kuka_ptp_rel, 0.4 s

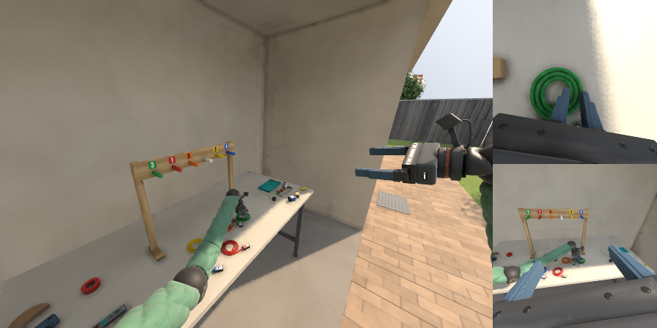R joints 39 39 9 137 -101 81 -5, 606 -273 1396, 68 70 -22, 73 -63 26, 110. L joints 51 1 -10 52 24 -78 -46, 1088 114 841, 35 -32 -88, -78 -62 -9, 19. Torso joints 733. Camera 158 6 1535, 94 10 -33, 11 -99 0

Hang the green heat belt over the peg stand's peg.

L: PTP_REL {A1 0.41, A2 -0.56, A3 -0.20, A4 -3.07, A5 -0.35, A6 2.92, A7 -0.31}
